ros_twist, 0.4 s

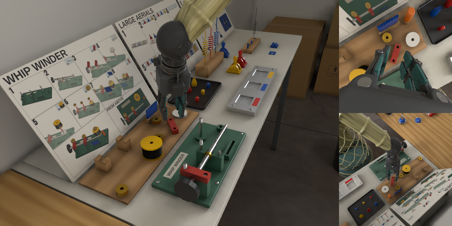R 862 5 83, 17 -19 -97, -77 -64 -1, 36. Camera 557 653 537, 36 -75 -55, -91 -40 -5

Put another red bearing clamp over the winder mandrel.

twist: {linear: {x: 0.000, y: -0.006, z: -0.095}, angular: {x: 0.00, y: 0.00, z: -0.05}}
gripper: {position: 0.036}
